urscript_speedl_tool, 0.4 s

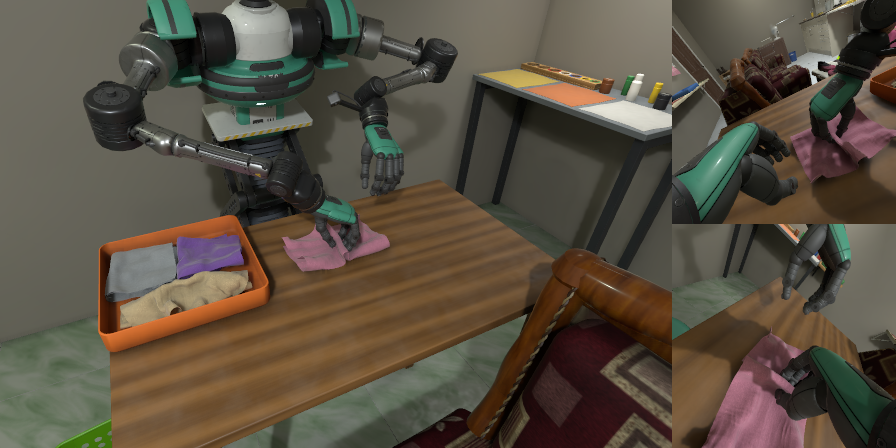R 1 526 700, 1 100 0, 90 -1 44, 2, tips 16 42 122, 20 58 125, 4 59 125, -13 56 122, -28 58 109. L 81 450 809, -18 96 -24, -45 14 88, 30, tips 14 -24 124, 21 -69 125, 4 -70 126, -13 -70 122, -27 -71 109. Base. Camera 541, 0 56 83, 100 -1 0

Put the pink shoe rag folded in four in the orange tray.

speedl(in_tool([-0.002, 0.001, -0.041, -0.01, -0.03, 0.02]), a=5) # right
rq_move(255) # right
set_thumb([0.000, 0.000, 0.000]) # right
set_index([0.000, 0.000, 0.000]) # right
set_middle([0.000, 0.000, 0.000]) # right
set_ring([0.000, -0.004, 0.000]) # right
set_little([0.000, 0.000, 0.000]) # right
speedl(in_tool([0.000, 0.000, 0.000, 0.00, 0.00, 0.00]), a=5) # left
rq_move(175) # left
set_thumb([0.000, 0.000, 0.000]) # left
set_index([0.000, 0.000, 0.000]) # left
set_middle([0.000, 0.000, 0.000]) # left
set_ring([0.000, 0.000, 0.000]) # left
set_little([0.000, 0.000, 0.000]) # left
set_base([0.000, 0.000, 0.000])
